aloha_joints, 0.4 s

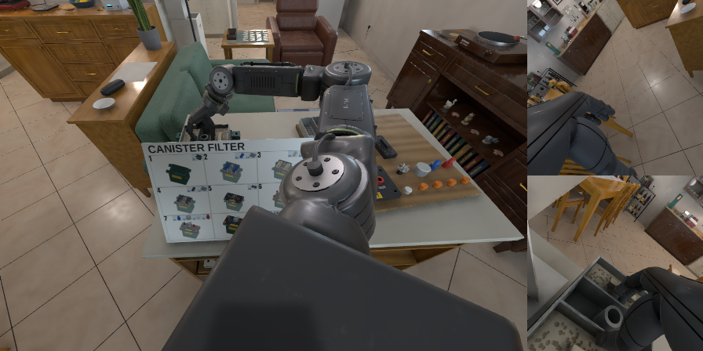R joints 62 86 -68 98 105 -52 -23, 479 -417 985, -4 7 -100, 87 49 -1, 40, tips 11 14 104, 19 66 105, 6 66 105, -9 35 47, -18 35 43. L joints -19 135 38 105 109 -60 44, 514 241 1244, 0 0 -100, -100 0 0, 81, tips 13 10 103, 18 -89 104, 3 -90 105, -11 -90 102, -24 -88 86. Torso joints 740. Base. Head -63 52. Camera 87 -69 1404, 28 -55 -79, -89 -45 0
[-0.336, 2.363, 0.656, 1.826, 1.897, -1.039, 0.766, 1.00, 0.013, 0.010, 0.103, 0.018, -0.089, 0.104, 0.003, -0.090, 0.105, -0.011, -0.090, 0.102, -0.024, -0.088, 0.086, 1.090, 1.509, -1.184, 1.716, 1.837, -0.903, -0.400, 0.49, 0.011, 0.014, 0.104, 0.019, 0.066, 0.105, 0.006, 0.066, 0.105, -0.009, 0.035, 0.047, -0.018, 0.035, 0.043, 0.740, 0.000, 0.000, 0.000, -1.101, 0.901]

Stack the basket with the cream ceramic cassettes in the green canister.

[-0.336, 2.362, 0.656, 1.827, 1.897, -1.039, 0.766, 1.00, 0.013, 0.010, 0.103, 0.018, -0.089, 0.104, 0.003, -0.090, 0.105, -0.011, -0.090, 0.102, -0.024, -0.088, 0.086, 0.996, 1.480, -1.236, 1.673, 1.856, -0.770, -0.479, 0.31, 0.015, 0.054, 0.088, 0.017, 0.044, 0.100, 0.004, 0.045, 0.098, -0.009, 0.035, 0.047, -0.018, 0.035, 0.043, 0.740, 0.000, 0.000, 0.000, -1.099, 0.901]
